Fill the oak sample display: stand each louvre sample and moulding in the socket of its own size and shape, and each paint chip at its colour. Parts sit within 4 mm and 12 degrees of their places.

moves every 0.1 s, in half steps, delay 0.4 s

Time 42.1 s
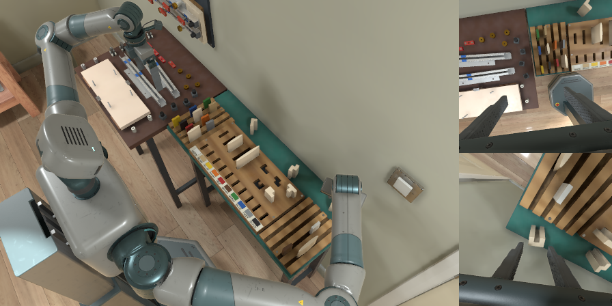C557 R583788385517594530414500550055e547719283 L415735489500600500560500420128e337697504

R498532499
R499518497
hold
hold
hold
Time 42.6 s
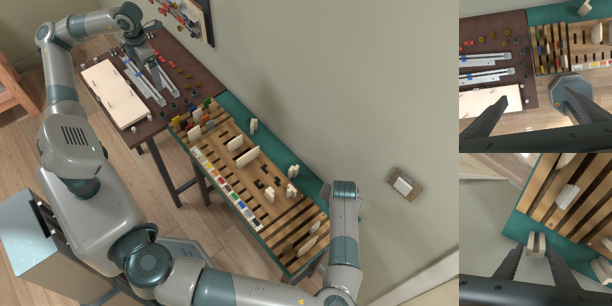C557 R583797385517594529414500550055e547723284 L415735489500600500560500420128e337697504

hold
R498498499500500500460
R498498499500500500460
R498498499500498500460
R498498499500500500490
R498492499500500500490
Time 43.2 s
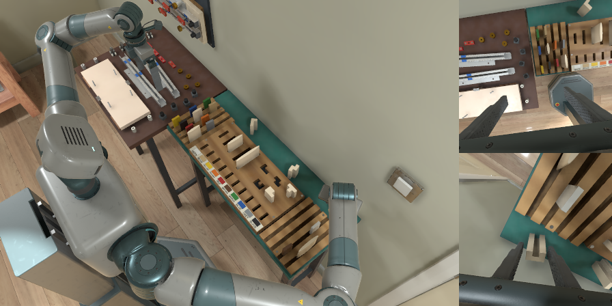C557 R583799385517594529414500550054e547724284 L415735489500600500560500420128e337697504

R498480499500500500490
R492454503500494500500
R481428507500488500500
R463410513501474498500e504458502
R443408522500458500500
R429418528500442500500
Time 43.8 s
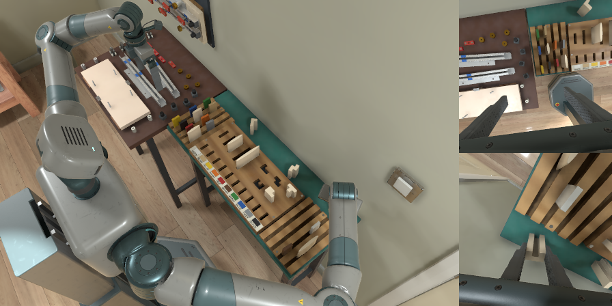C557 R583797385517594529413500550038e547722284 L415735489500600500560500420128e337697504

R419434530500428500500
R416448531500418500500
R417460529499412502500
R418468527499408502500
R420476528501404503500
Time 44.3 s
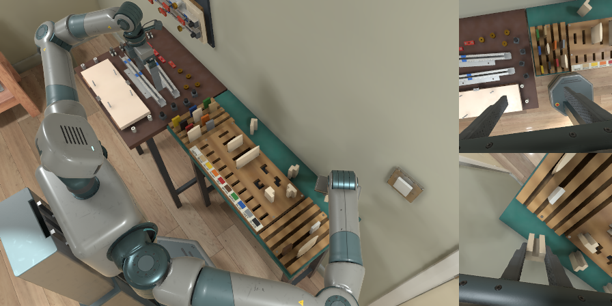C557 R573779389509594533403501524038e548715284 L415735489500600500560500420128e336697503

R422480525502402501500
R423484523502402501500e509496564
R423484521500402500500e508498572
R424484519500402500500e507496583
R426486520500402500500e504496588
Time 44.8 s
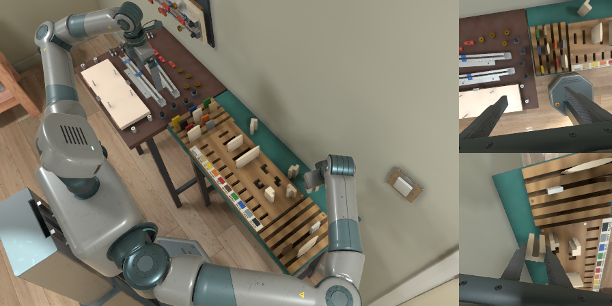C557 R555772396486594531409500459038e549714292 L415735489500600500560500420128e336697504

R427490518500402500500
R427492518500402500500
R427496518500404500500
R429502519500410500500
R431510518500418500500
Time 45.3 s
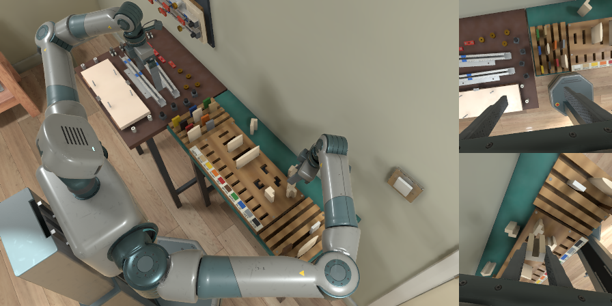C557 R539769400469594514460500408038e550713309 L415735489500600500560500420128e337697504

R434520517500428500500
R439528515500438500500
R447538514500450500500
R458546513500462500500
R469550510500474500500
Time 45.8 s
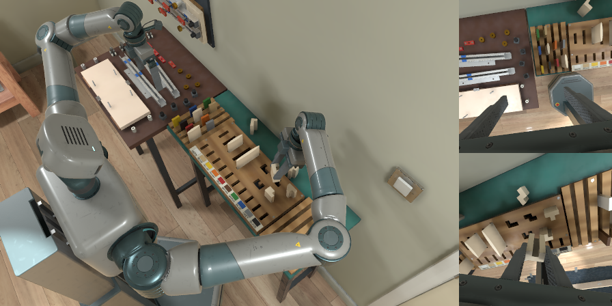C557 R524770405467594491527500404038e548714328 L415735490500600500560500420128e337697504

R478550505502482501500
R486544502
R491540500
R496530498500498500500
R498520499
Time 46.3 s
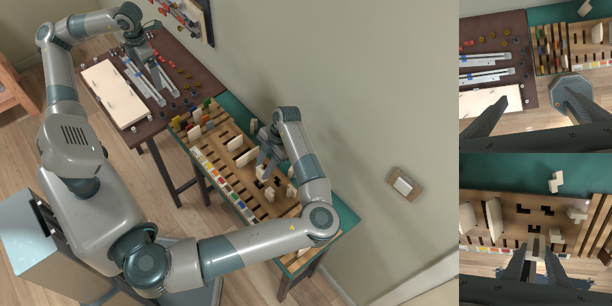C557 R514779408472594480556500417038e545720337 L415735490500600500560500420128e337697504

R499510497
R499504497
hold
hold
hold
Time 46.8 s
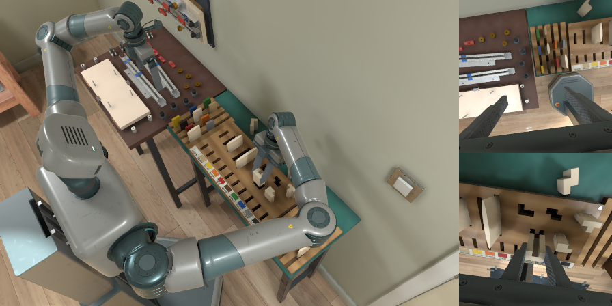C557 R513786409472594480559500419038e545724338 L415735489500600500560500420128e337697504

R499500497
R499506497
R499510497e499500502
R499512497
R501512498
R499512497501500498500
R499512497
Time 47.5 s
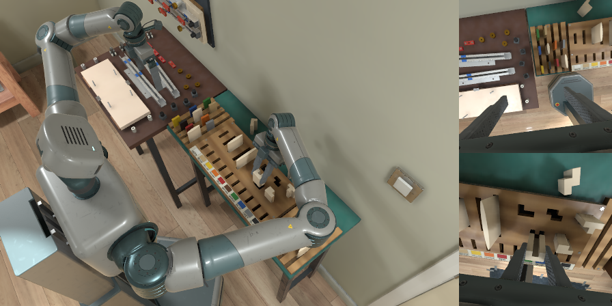C557 R513788409472594480559500419038e545724338 L415735489500600500560500420128e337697504

R499512497
R499512497
R499514497
R499514497
R499514497
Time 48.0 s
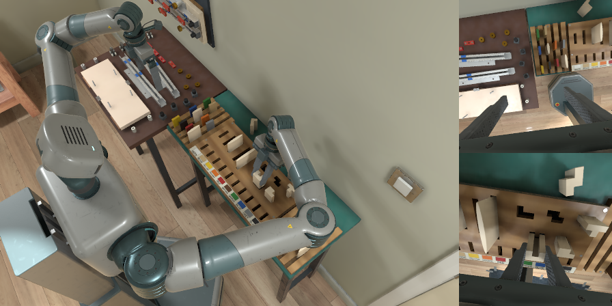C557 R513791409473594480559500419038e545725338 L415735489500600500560500420128e337697504

R499512497
R499512497
R499508497
hold
hold
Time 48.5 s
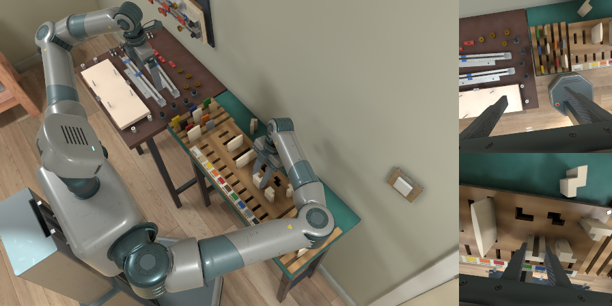C557 R513794409473594480559500419038e544727338 L415735489500600500560500420128e337697504

hold
R499498497500500500511
R501494498
R501484498
R502472496
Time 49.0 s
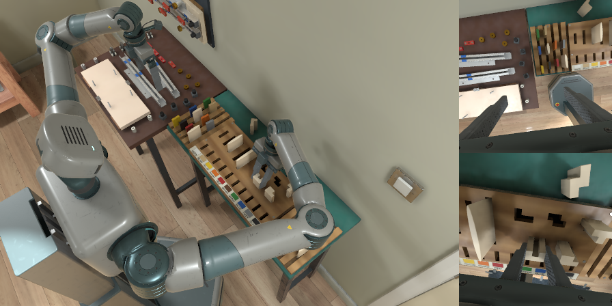C557 R512795409473594480559500419038e544728338 L415735489500600500560500420128e337697504

R500450496
R504432491
R524432474504500497500
R546444449505500494500
R568460428507500490500
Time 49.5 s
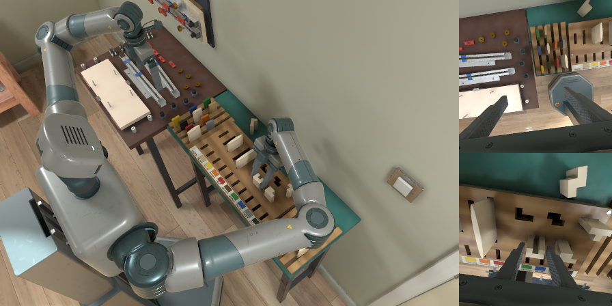C557 R513791409473594480559500419049e545725338 L415735489500600500560500420128e337697504

R582470417508500488500
R586480412510500485500
R586484412512500484500e511480388
R585488414513500482500e506484390
R584490416512502484500e501486396
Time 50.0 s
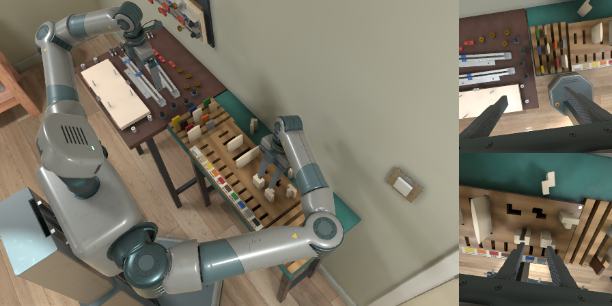C557 R523780399478596484559500419049e548719325 L415735489500600499560500420128e337697504

R580496421510500483500e496490401
R578498424510500485500
R571504430509500486500
R564508435508500488500
R556514443507500490500
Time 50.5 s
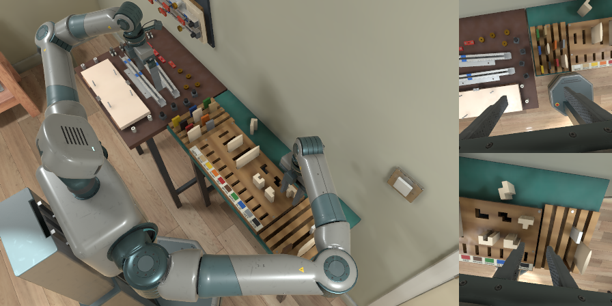C557 R542778381490599493559501419049e550715301 L415735489500600499560500420128e337697503

R548520450504500491500
R539528459
R529532467502500496500
R518532480
R510530487
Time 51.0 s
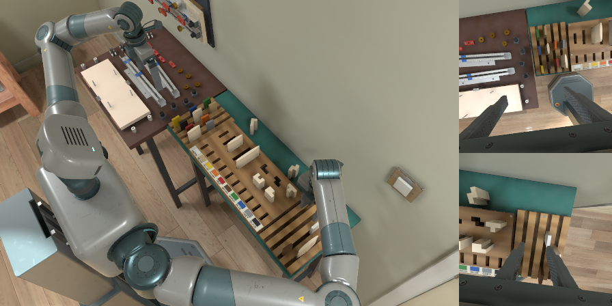C557 R556780368498600499559500419049e548716284 L415735489500600500560500420128e337697504

R506522492501500498500
R502514496
R499506497
hold
hold
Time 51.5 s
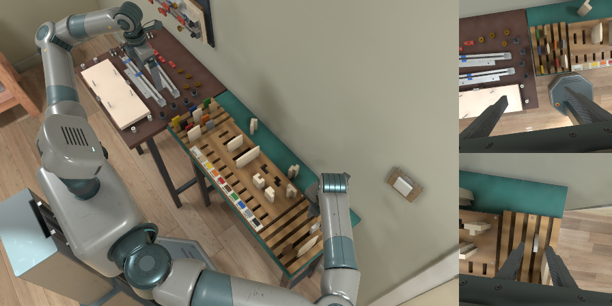C557 R560787364499600500559500419049e547719280 L415735489500600500560500420128e337697504

hold
R498500499500500500473
hold
hold
hold
R499506497
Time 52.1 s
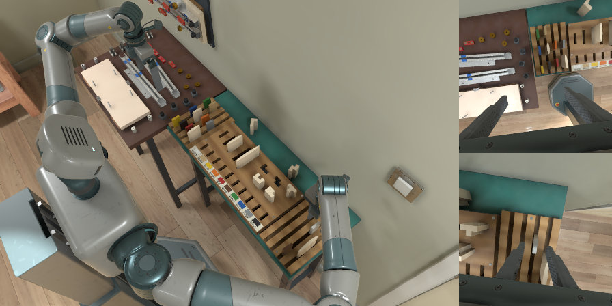C557 R560788364500600500559500419035e546719280 L415735489500600500560500420128e337697504

R499518497500498500500
R499534497
R498542499
R498542499501498498500
R496536498
R499522497
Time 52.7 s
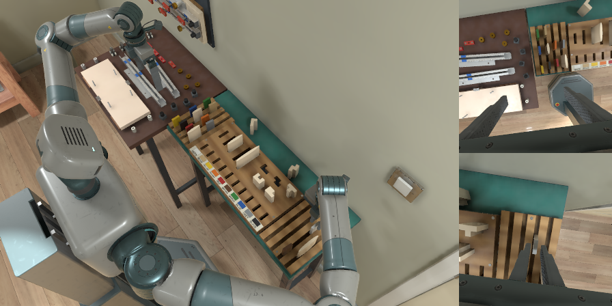C557 R560790363500600500559500420022e546720280 L415735489500600500560500420128e337697504

R498510499
hold
R498500499
hold
hold
